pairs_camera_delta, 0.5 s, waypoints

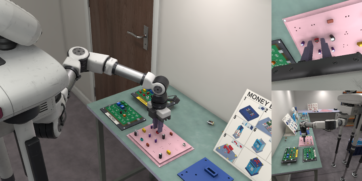R 99 169 1451, -1 85 53, 57 44 -70, 23. Base. Camera 953, 1 -85 -53

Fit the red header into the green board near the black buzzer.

position x=+0 y=+13 z=+8 rotation rx=-0.1 ry=+0.0 rz=+0.0 | base forward=+0 left=+0 turn_left=+0.0
